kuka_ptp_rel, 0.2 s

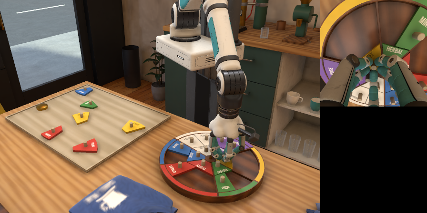R joints -70 53 80 0 48 113, 280 591 48, 0 -1 -100, 72 -69 0, 17, tips 0 -17 146, 16 -5 146, 10 13 146, -10 13 146, -16 -5 146. Torso joints 758. Base. Camera 803 1179 637, -40 -79 -47, -88 47 -3

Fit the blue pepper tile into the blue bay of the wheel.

PTP_REL {A1 0.21, A2 -1.96, A3 1.10, A4 0.00, A5 0.86, A6 -0.21}
GRIP(17.1)
SET_thumb({thumb_x 0.0, thumb_y -2.6, thumb_z 2.0})
SET_index({index_x 4.7, index_y -2.0, index_z 3.1})
SET_middle({middle_x 2.6, middle_y 4.2, middle_z 2.9})
SET_ring({ring_x -3.8, ring_y 3.8, ring_z 3.0})
SET_little({little_x -3.7, little_y -0.9, little_z 2.1})
